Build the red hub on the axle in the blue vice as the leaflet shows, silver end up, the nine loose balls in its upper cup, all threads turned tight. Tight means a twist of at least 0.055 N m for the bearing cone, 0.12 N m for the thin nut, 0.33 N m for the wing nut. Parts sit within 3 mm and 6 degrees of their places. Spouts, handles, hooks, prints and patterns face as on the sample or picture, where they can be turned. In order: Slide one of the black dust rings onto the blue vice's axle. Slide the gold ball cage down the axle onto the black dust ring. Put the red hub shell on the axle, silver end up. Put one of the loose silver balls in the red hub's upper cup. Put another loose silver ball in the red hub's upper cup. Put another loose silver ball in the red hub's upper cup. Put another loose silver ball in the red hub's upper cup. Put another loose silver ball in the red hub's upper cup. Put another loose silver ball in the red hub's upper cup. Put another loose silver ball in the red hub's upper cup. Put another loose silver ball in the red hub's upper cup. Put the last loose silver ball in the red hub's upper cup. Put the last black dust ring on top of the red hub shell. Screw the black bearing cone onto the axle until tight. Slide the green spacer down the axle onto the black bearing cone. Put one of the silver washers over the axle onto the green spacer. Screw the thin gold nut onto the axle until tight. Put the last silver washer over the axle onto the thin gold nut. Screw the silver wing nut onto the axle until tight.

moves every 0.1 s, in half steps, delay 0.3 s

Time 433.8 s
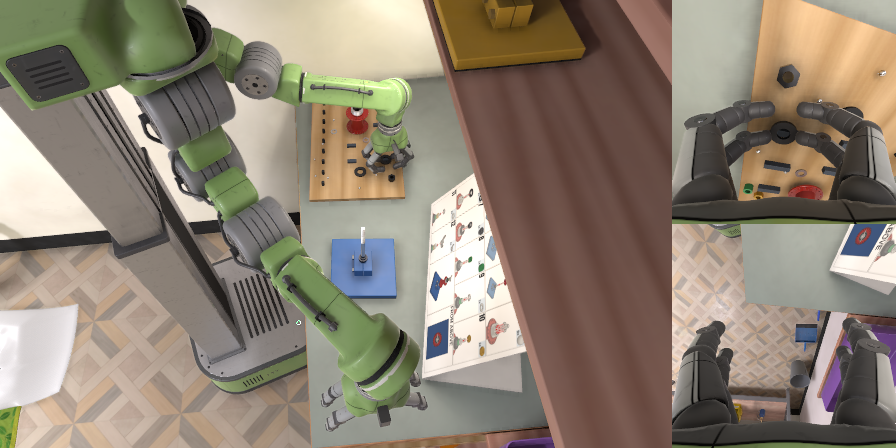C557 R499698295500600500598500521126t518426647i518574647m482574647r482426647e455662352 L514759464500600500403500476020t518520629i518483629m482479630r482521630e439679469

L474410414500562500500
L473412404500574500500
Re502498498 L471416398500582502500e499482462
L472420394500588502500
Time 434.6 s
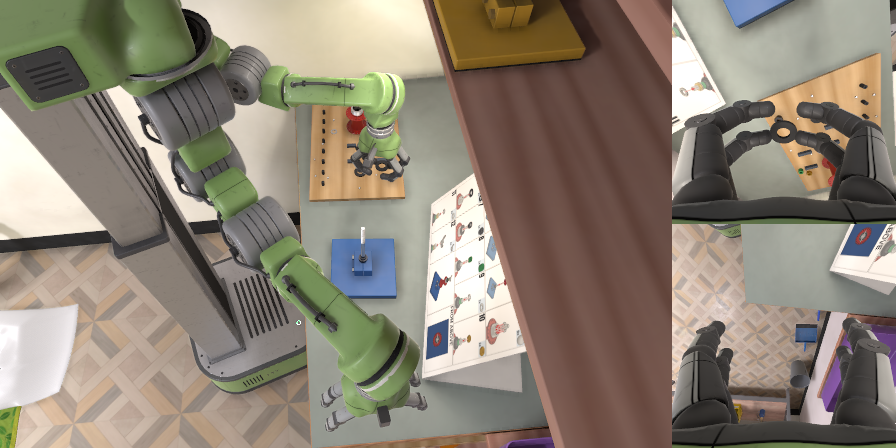C557 R499698295500600500598500521126t518426647i518574647m482574647r482426647e455662352 L507731436501600501408501539020t518520629i518483629m482479630r482521630e433674459

L467454379500576500500
L466466383500564500500
L473480408498544502500
L481488436498524502500
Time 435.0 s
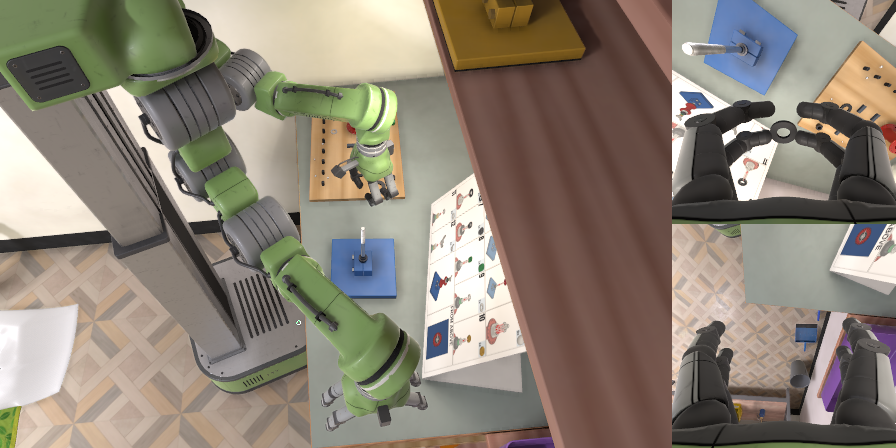C557 R499698295500600500598500521126t518426647i518574647m482574647r482426647e455662352 L501716409501600501458500591020t518520629i518483629m482479630r482521630e435667448

L488494469
hold
hold
hold
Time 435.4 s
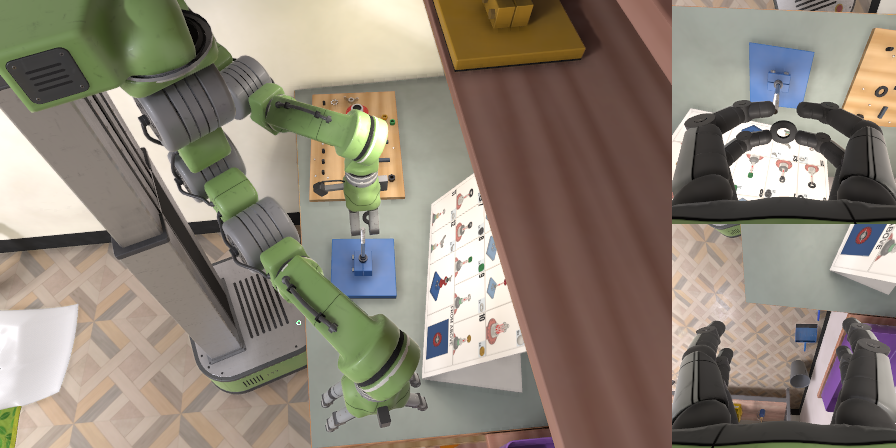C557 R499698295500600500598500521126t518426647i518574647m482574647r482426647e455662352 L496711388500600501492499600020t518520629i518483629m482479630r482521630e437662437

hold
hold
hold
hold
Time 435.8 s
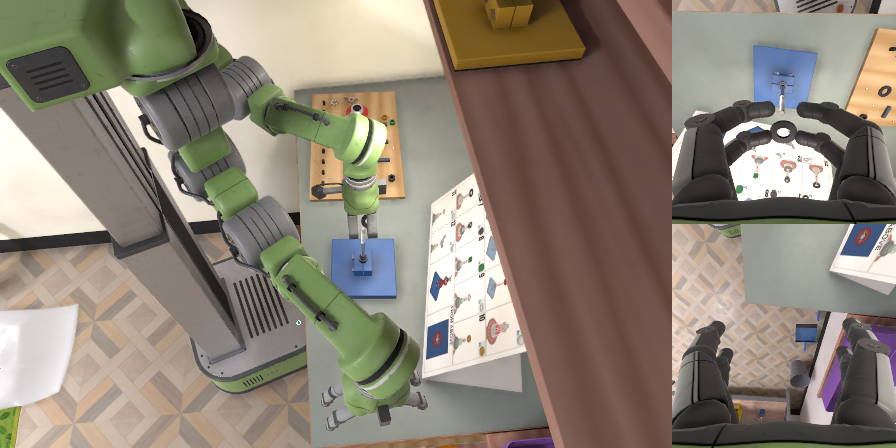C557 R499698295500600500598500521126t518426647i518574647m482574647r482426647e455662352 L495711387500600500492500600020t518520629i518483629m482479630r482521630e437662436

hold
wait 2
L484512497
L472524494
L476526496
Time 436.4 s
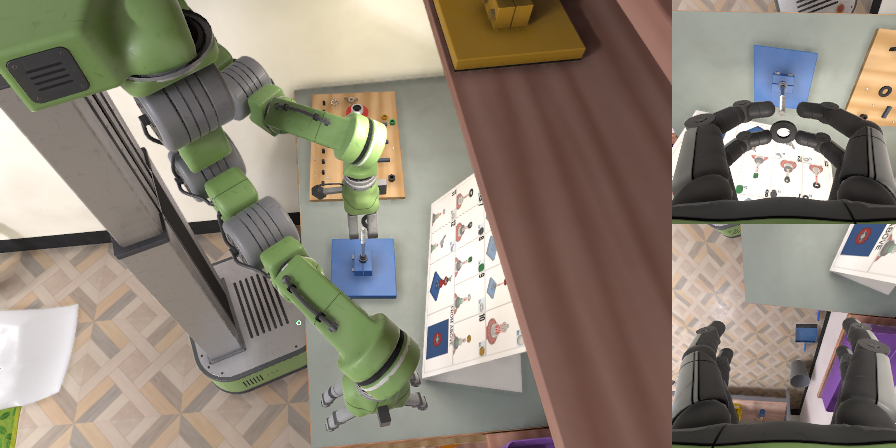C557 R499698295500600500598500521126t518426647i518574647m482574647r482426647e455662352 L495711387500600500492500600020t518520629i518483629m482479630r482521630e437662436

L490522499500502498500
L496526500501502492500
L496532502501500486500
L496536502502500478500
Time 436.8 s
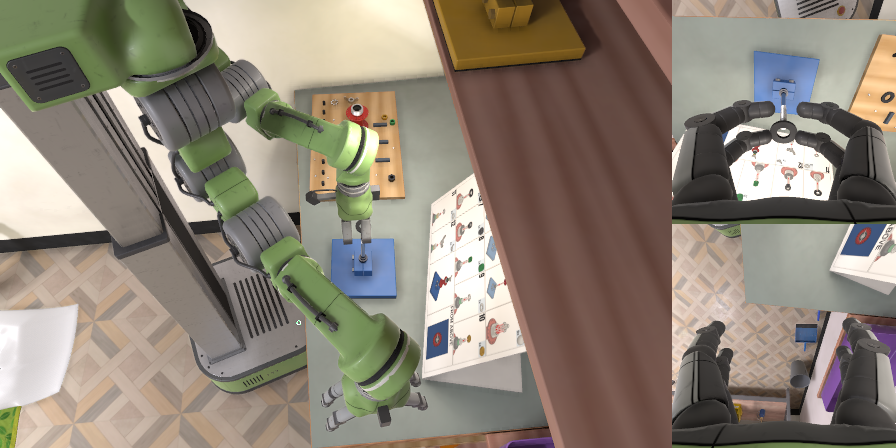C557 R499698295500600500598500521126t518426647i518574647m482574647r482426647e455662352 L492715386500600500492500600020t518520629i518483629m482479630r482521630e434665437

L496538502502500472500
L494538500500500470500
L494538502500500470500
L496538502502500470500
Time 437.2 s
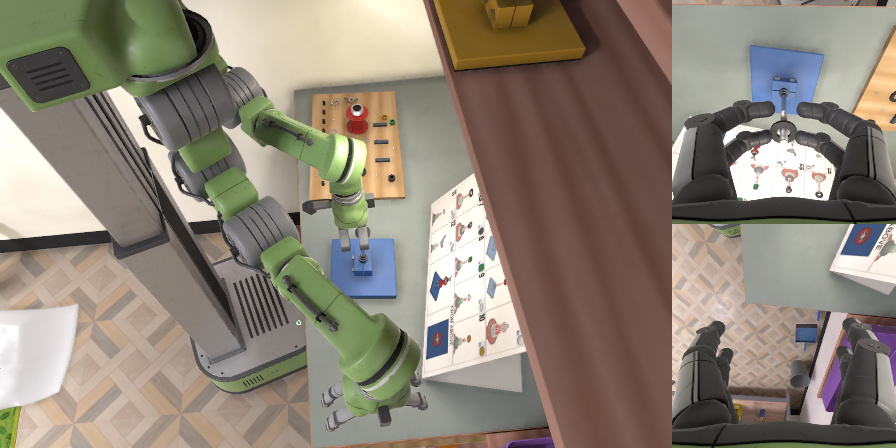C557 R499698295500600500598500521126t518426647i518574647m482574647r482426647e455662352 L492722386510600501492500600020t518520629i518483629m482479630r482521630e430671438

L498538502502500470500
L498538502502500474500
L498542500501500480500
L498552502
